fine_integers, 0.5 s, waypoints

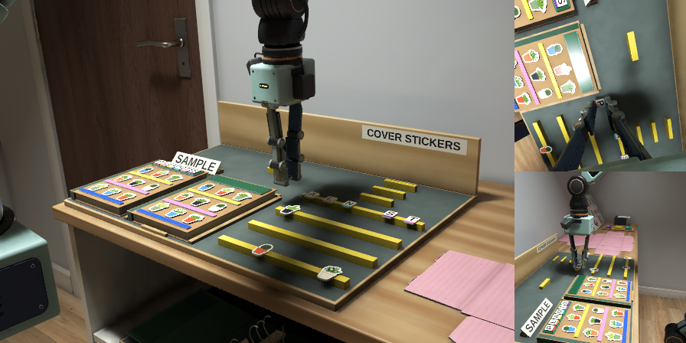R 581 71 70, 0 0 -100, 99 10 0, 21. Camera -84 -603 400, 63 71 -33, 73 -68 -6
58104,7108,6957,-21038,-23297,-11,2118

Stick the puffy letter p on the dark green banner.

55476,17718,6793,-21007,-23271,-16,1860
